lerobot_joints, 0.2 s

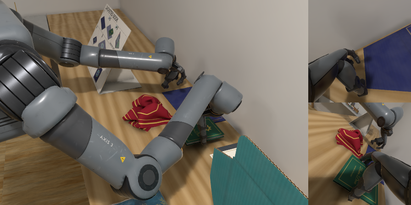R joints 28 25 -18 89 65 -82 -50, 583 -125 817, -1 5 -100, 20 98 5, 96, tips 16 -12 122, 29 109 121, 6 109 124, -18 109 120. L joints 47 21 -43 62 14 -76 52, 707 185 805, -15 18 -97, -96 -28 10, 33, tips 17 -13 110, 27 -81 111, 6 -44 75, -13 -41 67. Torso joints 640. Base. Camera 18 -730 1448, 46 70 -54, 84 -54 1
{"right_j1.pos": 28.0, "right_j2.pos": 25.1, "right_j3.pos": -18.1, "right_j4.pos": 88.7, "right_j5.pos": 65.1, "right_j6.pos": -82.0, "right_j7.pos": -50.4, "right_grip.pos": 100, "right_thumb_x.pos": 16.2, "right_thumb_y.pos": -11.7, "right_thumb_z.pos": 122.1, "right_index_x.pos": 29.4, "right_index_y.pos": 109.0, "right_index_z.pos": 121.1, "right_middle_x.pos": 5.6, "right_middle_y.pos": 108.7, "right_middle_z.pos": 124.1, "right_ring_x.pos": -18.2, "right_ring_y.pos": 108.7, "right_ring_z.pos": 119.6, "left_j1.pos": 46.7, "left_j2.pos": 21.1, "left_j3.pos": -43.1, "left_j4.pos": 61.7, "left_j5.pos": 14.2, "left_j6.pos": -76.2, "left_j7.pos": 51.8, "left_grip.pos": 34, "left_thumb_x.pos": 17.2, "left_thumb_y.pos": -12.6, "left_thumb_z.pos": 109.9, "left_index_x.pos": 27.0, "left_index_y.pos": -80.5, "left_index_z.pos": 111.4, "left_middle_x.pos": 5.6, "left_middle_y.pos": -43.8, "left_middle_z.pos": 74.6, "left_ring_x.pos": -13.1, "left_ring_y.pos": -40.6, "left_ring_z.pos": 66.8, "t1.pos": 640.4, "forward.pos": 0.0, "left.pos": 0.0, "turn_left.pos": 0.0}

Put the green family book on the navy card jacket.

{"right_j1.pos": 36.3, "right_j2.pos": 22.4, "right_j3.pos": -19.6, "right_j4.pos": 76.6, "right_j5.pos": 65.5, "right_j6.pos": -79.8, "right_j7.pos": -53.6, "right_grip.pos": 93, "right_thumb_x.pos": 16.2, "right_thumb_y.pos": 12.2, "right_thumb_z.pos": 126.1, "right_index_x.pos": 29.4, "right_index_y.pos": 98.5, "right_index_z.pos": 124.1, "right_middle_x.pos": 5.6, "right_middle_y.pos": 98.8, "right_middle_z.pos": 124.9, "right_ring_x.pos": -18.2, "right_ring_y.pos": 103.7, "right_ring_z.pos": 120.9, "left_j1.pos": 46.7, "left_j2.pos": 21.1, "left_j3.pos": -43.1, "left_j4.pos": 61.8, "left_j5.pos": 14.2, "left_j6.pos": -76.2, "left_j7.pos": 51.7, "left_grip.pos": 34, "left_thumb_x.pos": 17.3, "left_thumb_y.pos": -12.4, "left_thumb_z.pos": 109.8, "left_index_x.pos": 27.3, "left_index_y.pos": -80.1, "left_index_z.pos": 111.6, "left_middle_x.pos": 5.6, "left_middle_y.pos": -43.9, "left_middle_z.pos": 74.7, "left_ring_x.pos": -13.2, "left_ring_y.pos": -40.6, "left_ring_z.pos": 66.9, "t1.pos": 640.4, "forward.pos": 0.0, "left.pos": 0.0, "turn_left.pos": 0.0}
